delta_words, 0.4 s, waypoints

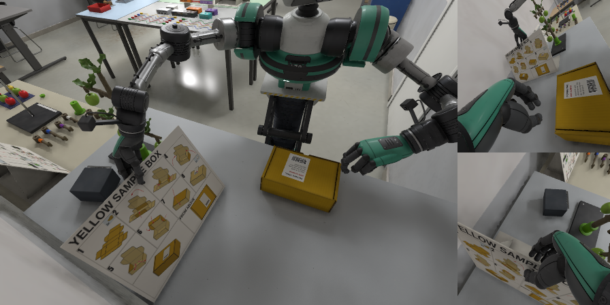R -284 475 330, 25 80 -55, -81 48 34, 25, tips 15 26 124, 21 67 125, 4 66 125, -12 67 121, -28 67 109. L 309 497 360, -26 96 -1, 96 26 3, 12, tips 15 -33 124, 24 -61 125, 7 -61 125, -10 -40 66, -22 -39 60. Base. Camera 1497, -5 75 66, 100 6 0

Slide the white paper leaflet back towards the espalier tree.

R right 0 close 13t500506500i500492500m500492500r500494500l501493500 L right 0 close 1t500500500i500500500m500500500r500500500l500500500
